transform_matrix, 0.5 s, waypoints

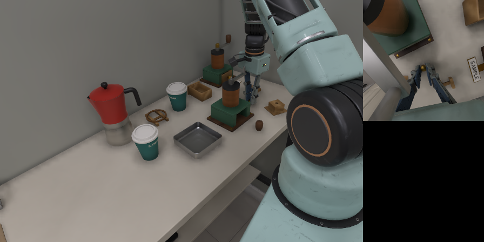R 342 -448 25, 1 0 -100, 93 -36 0, 17. Base. Camera 29 334 543, 53 -61 -59, -80 -60 -10
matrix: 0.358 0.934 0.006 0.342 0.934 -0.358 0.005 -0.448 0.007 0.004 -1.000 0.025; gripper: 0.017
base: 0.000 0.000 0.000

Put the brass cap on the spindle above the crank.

matrix: -0.195 0.981 0.003 0.366 0.981 0.195 0.005 -0.442 0.004 0.004 -1.000 0.181; gripper: 0.000
